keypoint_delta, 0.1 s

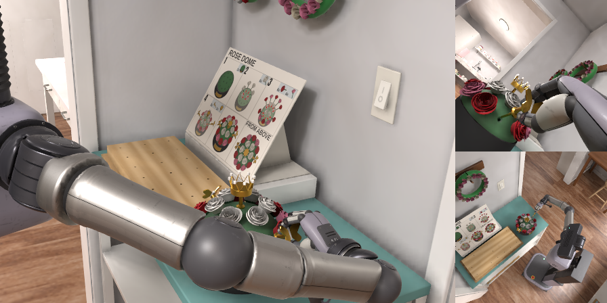R 122 508 825, -50 55 66, -25 -83 51, 6, tips 12 28 104, 19 47 104, 5 45 105, -9 37 47. Base. Camera 1503, 1 39 92, 100 -3 0

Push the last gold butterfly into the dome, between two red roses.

R496502501503497505506507499t501510497i499494499m500497499r500499500 B500500500
